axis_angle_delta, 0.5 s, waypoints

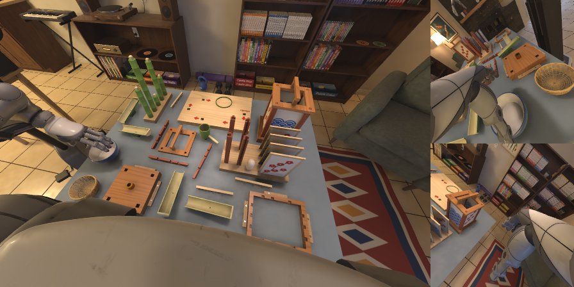R 472 -438 416, 0 0 -100, 99 17 0, 104, tips 9 -10 133, 25 112 135, 6 113 135, -11 113 131. L 333 585 100, 0 -5 -100, -11 99 -5, 104, tips 6 32 120, 25 -132 122, 7 -133 121, -11 -134 118. Base. Head 12 55. Camera 123 16 599, 56 12 -82, 21 -98 0

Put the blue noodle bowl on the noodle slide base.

right position: 0.0 0.0 0.0; thumb: 0.0 0.0 0.0; index: 0.0 0.0 0.0; middle: 0.0 0.0 0.0; ring: 0.0 0.0 0.0
left position: 2.0 0.7 -2.2; rotation: -0.07 -0.06 -1.00 6.2; thumb: 0.0 -0.1 0.1; index: 0.0 0.0 -0.1; middle: 0.0 0.0 0.0; ring: 0.0 0.0 0.0
base: 0.0 0.0 0.0
head: 0.1 0.0
